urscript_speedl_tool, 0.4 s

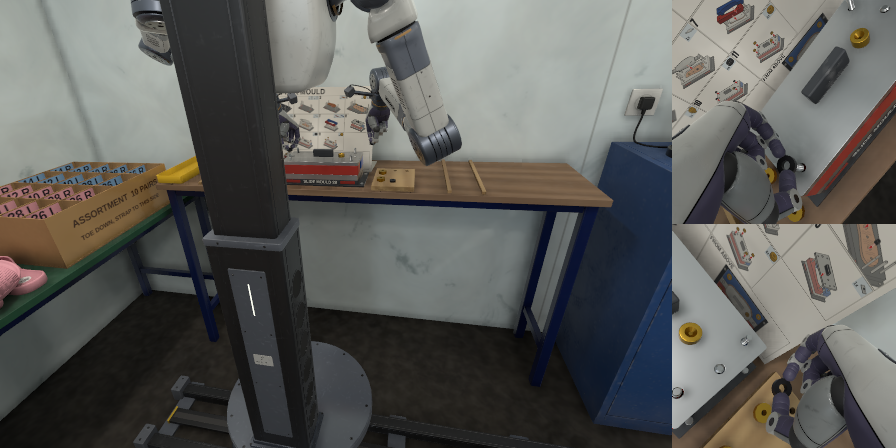R 113 294 1160, 2 99 -14, -11 14 98, 6, tips 18 33 106, 18 62 107, 6 45 63, -10 42 56, -22 42 51. L -173 300 1152, -7 99 -12, -51 -14 -85, 6, tips 18 -32 107, 18 -61 107, 6 -45 63, -10 -43 56, -22 -41 51. Base. Camera 1234, -2 45 89, 100 5 0

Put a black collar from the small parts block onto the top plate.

speedl(in_tool([0.107, 0.084, 0.016, -0.01, -0.01, -0.04]), a=5) # right
rq_move(255) # right
set_thumb([0.000, 0.000, 0.000]) # right
set_index([0.000, 0.000, 0.000]) # right
set_middle([0.000, 0.000, 0.000]) # right
set_ring([0.000, 0.000, 0.000]) # right
set_little([0.000, 0.000, 0.000]) # right
speedl(in_tool([0.002, -0.003, 0.011, 0.00, 0.00, 0.01]), a=5) # left
rq_move(255) # left
set_thumb([0.000, 0.000, 0.000]) # left
set_index([0.000, 0.000, 0.000]) # left
set_middle([0.000, 0.000, 0.000]) # left
set_ring([0.000, 0.000, 0.000]) # left
set_little([0.000, 0.000, 0.000]) # left
set_base([0.000, 0.000, 0.000])
